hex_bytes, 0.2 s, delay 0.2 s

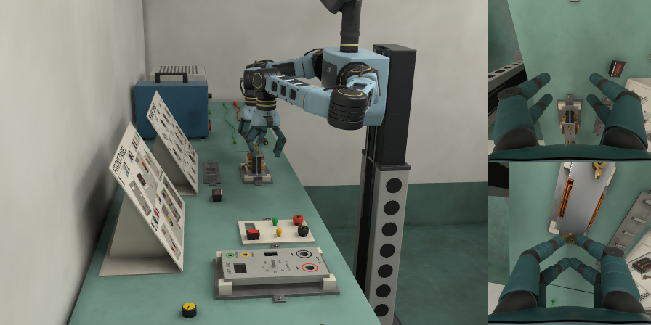R 34 523 1849, 0 100 0, -91 0 -41, 12, tips 19 -12 132, 19 16 133, -19 6 127, -19 -6 128. L 68 474 1556, 0 100 0, -100 0 -9, 55, tips 19 36 131, 19 -35 131, -19 -35 131, -19 36 131. Base. Camera 635, 0 31 95, 100 -1 0

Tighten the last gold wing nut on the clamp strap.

800800800800800800FFF7EA7C57E78008008008008008008008008008008008008008008007F9800800800800800800800800800800800800800800800
